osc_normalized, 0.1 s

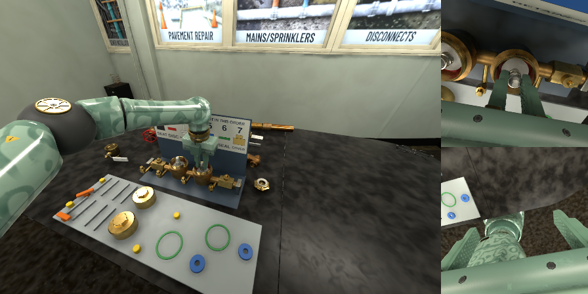R 340 -285 407, 0 -1 -100, -25 -97 0, 110. L 638 120 105, -1 1 -100, -22 -98 0, 19. Base. Head 6 36. Camera 216 9 500, 80 8 -59, 10 -100 0

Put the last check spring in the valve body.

[0.000, 0.000, 0.000, 0.000, 0.000, 0.000, -1.00, -0.002, -0.001, -0.019, 0.000, 0.000, 0.000, 0.82, 0.000, 0.000, 0.000, 0.000, 0.000]
